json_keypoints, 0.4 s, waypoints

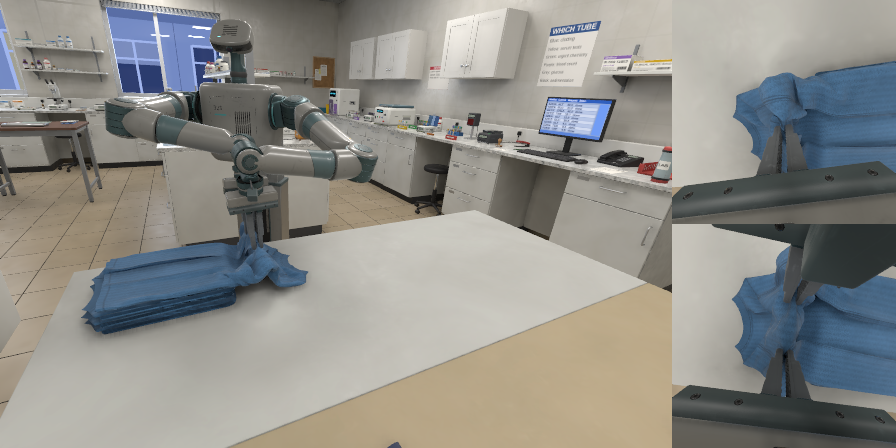R 473 203 132, 10 7 -99, 58 -82 0, 7. L 562 264 133, -14 -2 -99, 58 -81 -7, 8. Base. Camera 1359 625 555, -91 -15 -38, -18 98 4
{"right": {"points": [461.4, 195.1, 251.3, 465.7, 214.1, 132.1, 481.2, 192.3, 132.2]}, "left": {"points": [578.5, 266.7, 251.5, 569.9, 253.0, 131.7, 553.6, 275.8, 133.6]}, "base": [0.0, 0.0, 0.000]}

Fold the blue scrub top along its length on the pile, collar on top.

{"right": {"points": [472.5, 176.8, 277.9, 477.3, 194.9, 158.7, 491.6, 174.7, 158.8]}, "left": {"points": [589.5, 248.5, 278.3, 580.2, 235.7, 158.7, 565.2, 256.6, 160.4]}, "base": [-0.1, 0.1, 0.000]}
